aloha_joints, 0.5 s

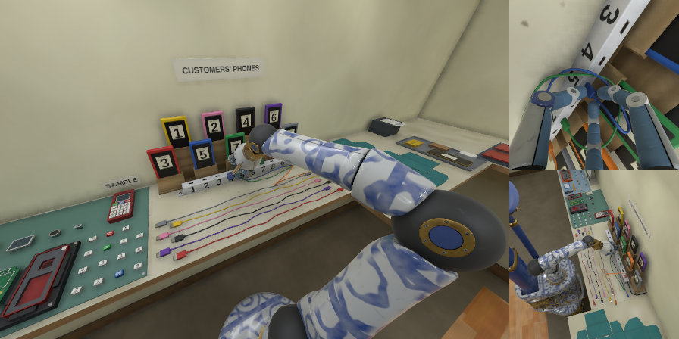R joints -70 -31 -59 112 -45 44 24, 529 -80 64, 71 -1 -71, 71 4 71, 17, tips 0 -20 145, 13 7 145, -13 7 145. Torso joints 194. Base. Head -26 35. Camera 19 112 416, 74 -36 -57, -44 -90 0
[-1.227, -0.538, -1.031, 1.953, -0.788, 0.763, 0.424, 0.12, 0.000, -0.020, 0.145, 0.013, 0.007, 0.145, -0.013, 0.007, 0.145, 0.194, 0.000, 0.000, 0.000, -0.456, 0.607]

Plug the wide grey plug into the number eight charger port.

[-1.154, -0.559, -0.931, 1.951, -0.760, 0.814, 0.475, 0.25, 0.000, -0.025, 0.146, 0.022, 0.013, 0.147, -0.022, 0.013, 0.147, 0.195, 0.000, 0.000, 0.000, -0.456, 0.607]
